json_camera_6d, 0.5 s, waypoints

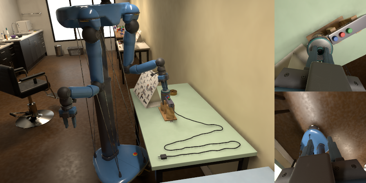R -415 213 1313, 5 91 40, -100 3 5, 40. L 231 -23 1729, 22 93 29, -53 36 -77, 19. Base. Camera 886, -5 -92 -40
{"right": {"position": [-0.415, 0.213, 1.313], "rotation": [-0.028, 0.404, -0.914, -0.998, 0.034, 0.046], "gripper": 0.040}, "left": {"position": [0.231, -0.023, 1.729], "rotation": [0.819, -0.018, -0.573, -0.528, 0.363, -0.767], "gripper": 0.019}, "base": [0.000, 0.000, 0.000]}

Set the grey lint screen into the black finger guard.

{"right": {"position": [-0.415, 0.212, 1.313], "rotation": [-0.028, 0.405, -0.914, -0.999, 0.031, 0.044], "gripper": 0.040}, "left": {"position": [0.232, -0.022, 1.729], "rotation": [0.819, -0.023, -0.573, -0.528, 0.361, -0.769], "gripper": 0.032}, "base": [0.000, 0.000, 0.000]}
